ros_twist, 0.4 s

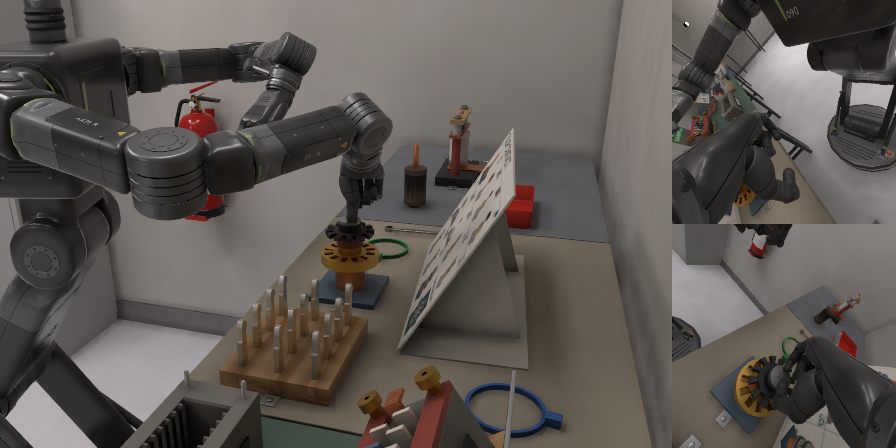R 528 -90 1038, 0 0 -100, -3 100 0, 6, tips 18 32 106, 18 62 108, 7 44 74, -9 40 65, -21 39 59. L 342 79 1102, 0 0 -100, 51 86 0, 29, tips 16 -16 107, 16 -78 108, 6 -43 74, -10 -40 66, -21 -39 59. Base. Camera 554 -1136 1430, -5 93 -36, 100 5 -1

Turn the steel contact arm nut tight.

right_twist: {linear: {x: 0.001, y: 0.004, z: 0.001}, angular: {x: 0.00, y: 0.00, z: -0.04}}
right_gripper: {position: 0.000}
right_thumb: {thumb_x: 0.000, thumb_y: 0.003, thumb_z: -0.003}
right_index: {index_x: 0.000, index_y: -0.010, index_z: -0.004}
right_middle: {middle_x: 0.000, middle_y: 0.000, middle_z: 0.000}
right_ring: {ring_x: 0.000, ring_y: 0.000, ring_z: 0.000}
right_little: {little_x: 0.000, little_y: 0.000, little_z: 0.000}
left_twist: {linear: {x: 0.001, y: 0.004, z: -0.001}, angular: {x: 0.00, y: 0.00, z: 0.00}}
left_gripper: {position: 0.030}
left_thumb: {thumb_x: 0.000, thumb_y: 0.000, thumb_z: 0.000}
left_index: {index_x: 0.000, index_y: 0.000, index_z: 0.000}
left_middle: {middle_x: 0.000, middle_y: 0.000, middle_z: 0.000}
left_ring: {ring_x: 0.000, ring_y: 0.000, ring_z: 0.000}
left_little: {little_x: 0.000, little_y: 0.000, little_z: 0.000}
cmd_vel: {linear: {x: 0.000, y: 0.000}, angular: {z: 0.000}}
